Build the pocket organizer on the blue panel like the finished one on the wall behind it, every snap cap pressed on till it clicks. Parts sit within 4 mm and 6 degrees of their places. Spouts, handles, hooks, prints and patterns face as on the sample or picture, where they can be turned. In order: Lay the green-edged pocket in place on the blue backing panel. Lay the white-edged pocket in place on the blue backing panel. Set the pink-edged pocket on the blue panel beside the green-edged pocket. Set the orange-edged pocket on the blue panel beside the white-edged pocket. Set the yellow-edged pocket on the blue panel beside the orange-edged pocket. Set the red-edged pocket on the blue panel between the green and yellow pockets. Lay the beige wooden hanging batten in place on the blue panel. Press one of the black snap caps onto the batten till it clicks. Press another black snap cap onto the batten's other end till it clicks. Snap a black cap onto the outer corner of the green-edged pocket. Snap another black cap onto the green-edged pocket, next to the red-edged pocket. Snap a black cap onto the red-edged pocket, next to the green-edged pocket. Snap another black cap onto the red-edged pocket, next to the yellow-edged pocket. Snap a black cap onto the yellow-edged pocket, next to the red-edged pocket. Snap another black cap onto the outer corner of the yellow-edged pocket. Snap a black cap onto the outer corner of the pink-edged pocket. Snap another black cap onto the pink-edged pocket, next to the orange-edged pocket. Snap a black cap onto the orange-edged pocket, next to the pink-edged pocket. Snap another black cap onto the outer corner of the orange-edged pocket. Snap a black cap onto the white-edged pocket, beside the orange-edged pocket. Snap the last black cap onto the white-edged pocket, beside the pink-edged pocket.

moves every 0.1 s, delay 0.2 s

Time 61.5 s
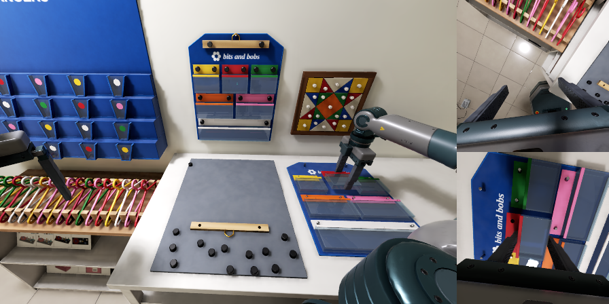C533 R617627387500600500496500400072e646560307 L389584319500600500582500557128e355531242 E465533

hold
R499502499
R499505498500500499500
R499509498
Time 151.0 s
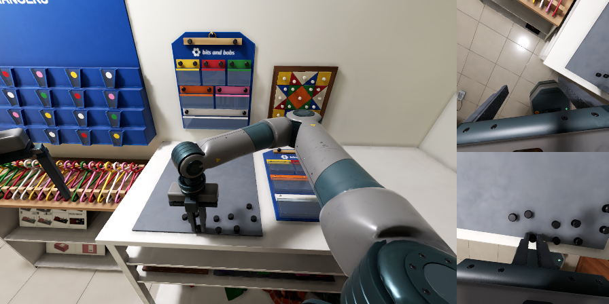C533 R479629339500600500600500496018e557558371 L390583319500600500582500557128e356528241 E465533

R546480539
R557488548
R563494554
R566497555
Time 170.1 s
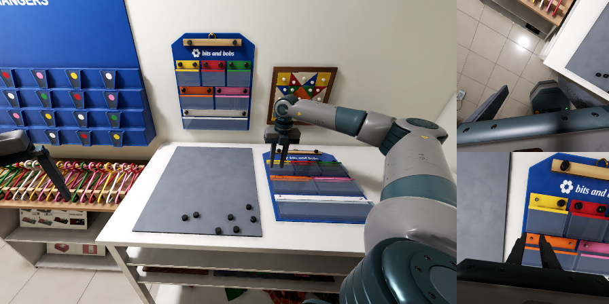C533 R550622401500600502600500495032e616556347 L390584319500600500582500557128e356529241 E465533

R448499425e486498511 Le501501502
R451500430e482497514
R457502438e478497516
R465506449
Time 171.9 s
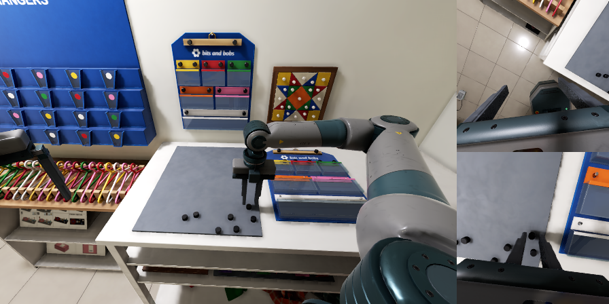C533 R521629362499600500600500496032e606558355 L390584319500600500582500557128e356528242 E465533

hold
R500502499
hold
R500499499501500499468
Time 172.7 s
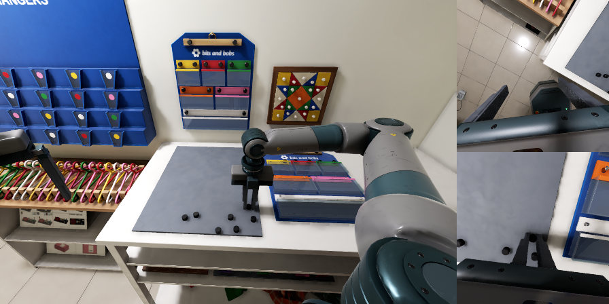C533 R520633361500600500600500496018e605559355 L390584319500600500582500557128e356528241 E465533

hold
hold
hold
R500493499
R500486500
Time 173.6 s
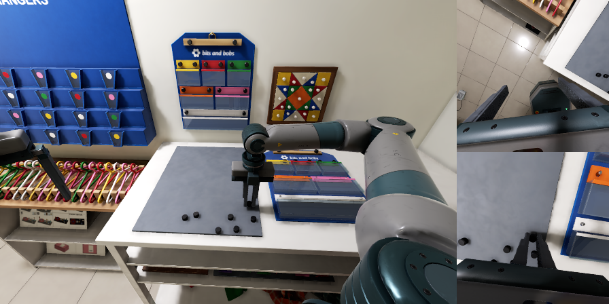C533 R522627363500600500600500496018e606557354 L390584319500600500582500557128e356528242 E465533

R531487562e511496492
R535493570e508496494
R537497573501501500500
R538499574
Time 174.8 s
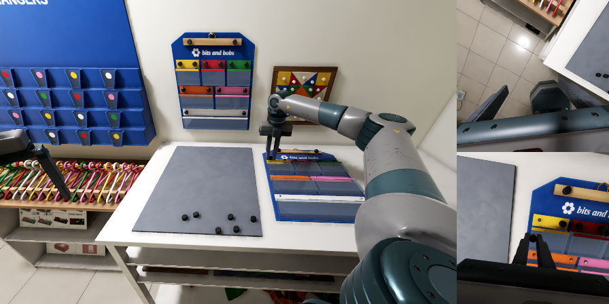C533 R553622425499600499600501495018e603556356 L390584319500600500582500557128e356528241 E465533

R504503509
hold
hold
hold
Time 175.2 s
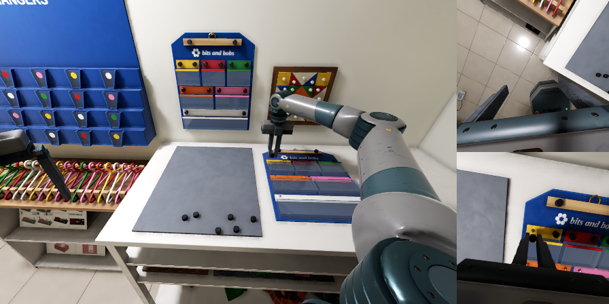C533 R555624430500600500600500495018e600556357 L390584319500600500582500557128e356528241 E465533

hold
R499503500
R499507501
R500512502
R500513503
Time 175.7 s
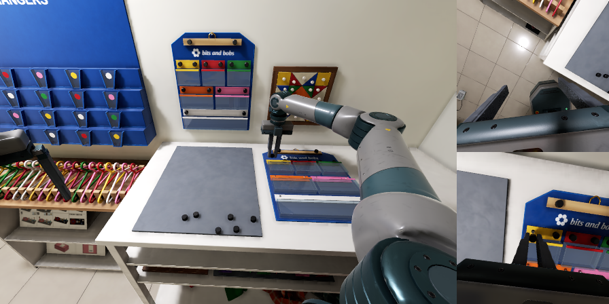C533 R555625430500600500600500495018e600557358 L390584319500600500582500557128e356528241 E465533

R500513502
R499512500
R500511499
R500509499
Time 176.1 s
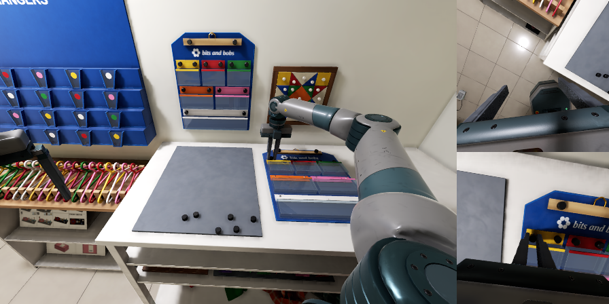C533 R555630431500600500600500495018e599558358 L390584319500600500582500557128e356528241 E465533

R500506499
hold
hold
R500504499
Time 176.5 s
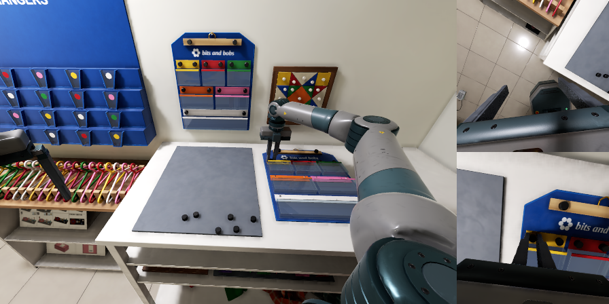C533 R555632432500600500600500495018e599559359 L390584319500600500582500557128e356528241 E465533

R500508499
R500512499
R500515499
R500516499
R500515499
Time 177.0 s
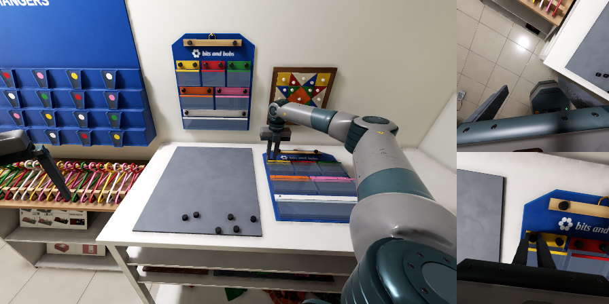C533 R555633433500600501600500495018e599560360 L390584319500600500582500557128e356529242 E465533

R500509499
R500503499
R500500499
R500497499
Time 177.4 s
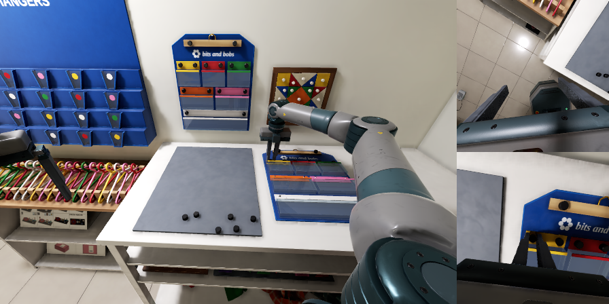C533 R555633432500600500600500495018e598560360 L390584319500600500582500557128e356529242 E465533

hold
hold
hold
hold
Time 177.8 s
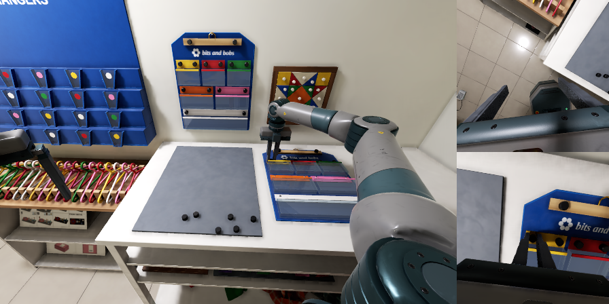C533 R555633432500600500600500495018e599559358 L390584319500600500582500557128e356528241 E465533

R499497499500500500511
hold
hold
hold
R500495498
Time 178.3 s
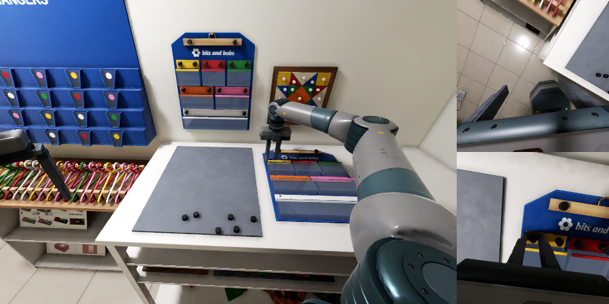C533 R555632432500600500600500495029e598559358 L390584319500600500582500557128e356528241 E465533

R500489498
R498480495
R493471488
R484469474500500500503
R473473456
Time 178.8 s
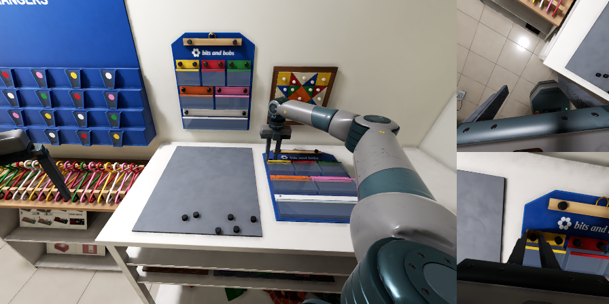C533 R554629431500600500600500495029e599558358 L390584319500600500582500557128e356528241 E465533

R465482440e516494490
R459490430e513495492
R456496425
R454499423
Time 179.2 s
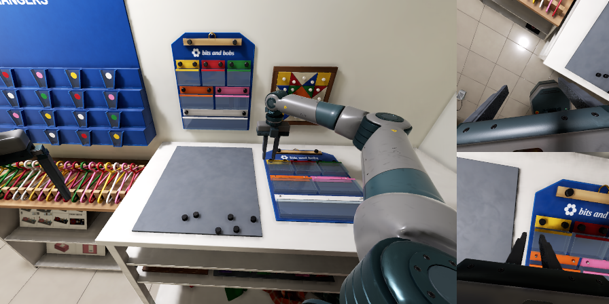C533 R545621417500600501600500495032e605555355 L390584319500600500582500557128e356528241 E465533

R454499423
R454500423
R454500422e483499510
R454500422499499500500e476498514
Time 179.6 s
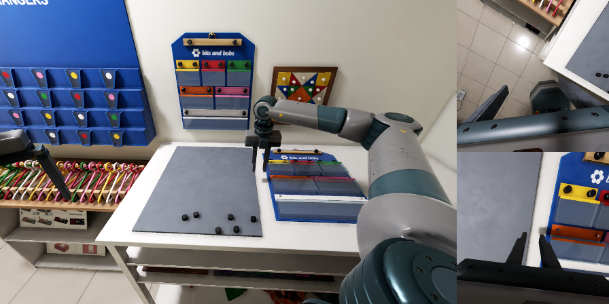C533 R530620393500600501600500495032e606555354 L390584319500600500582500557128e356528241 E465533

R455501425e470497517
R458503430e467497518
R464506439e467499517
R471511451e469503515
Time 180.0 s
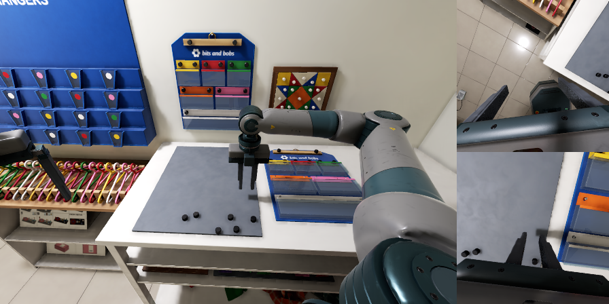C533 R515621368501600501600499495032e598555359 L390584319500600500582500557128e356528242 E465533

R479513464e475508512
R487514477e483507508 Le500502503
R493511487
hold
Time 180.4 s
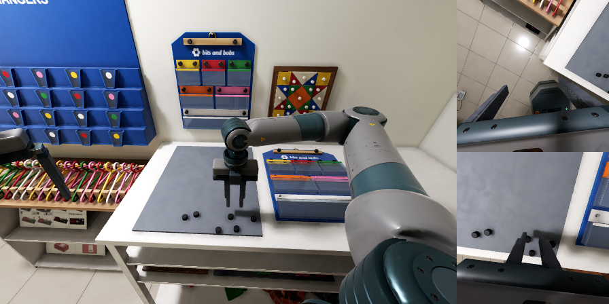C533 R506624353501600501600499496032e589556363 L390584319500600500582500557128e356528242 E465533

hold
hold
hold
R499502498
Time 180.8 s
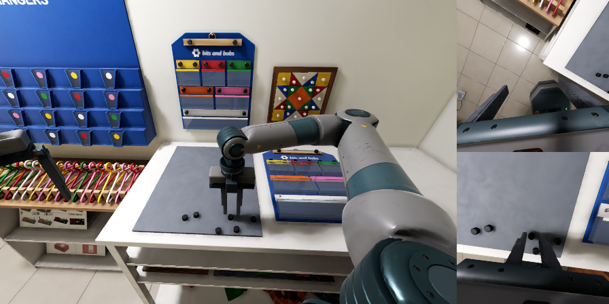C533 R505627351500600500600500496032e588556364 L390584319500600500582500557128e356529242 E465533

R499506497
R498511496
R498515496500500501500
R498514496
R499511497
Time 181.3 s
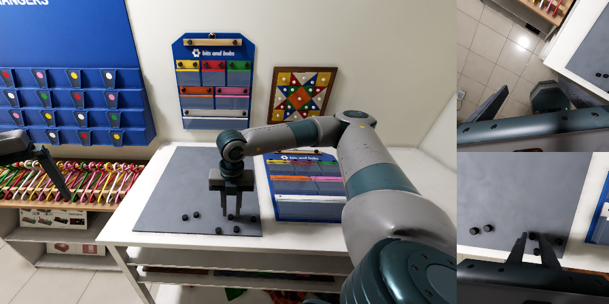C533 R504630351500600500600500496032e588558364 L390584319500600500582500557128e356529242 E465533

hold
R500502499
hold
R501499499501500500468
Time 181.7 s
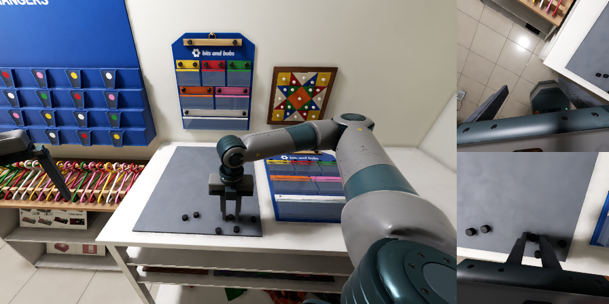C533 R504633350500600500600500496032e587559364 L390584319500600500582500557128e356529242 E465533

hold
R500499499
R500499499500500500500
hold
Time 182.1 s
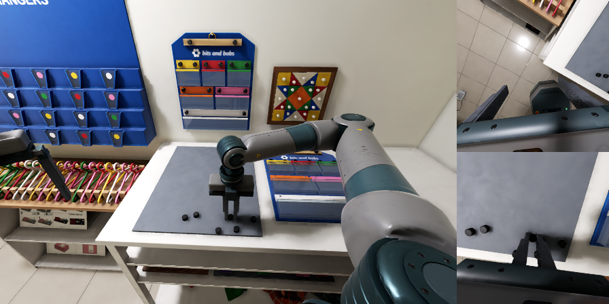C533 R504633350500600500600500496018e588560364 L390584319500600500582500557128e356529242 E465533

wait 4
R501500499
hold
hold
R500492499
R502485500
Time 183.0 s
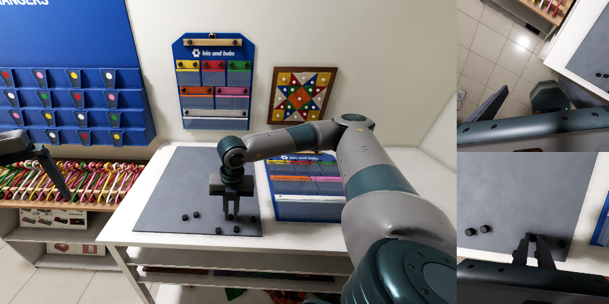C533 R504633350499600500600501496018e588560364 L390584319500600500582500557128e356529242 E465533

R510475503
R524471507
R544474516
R563481522
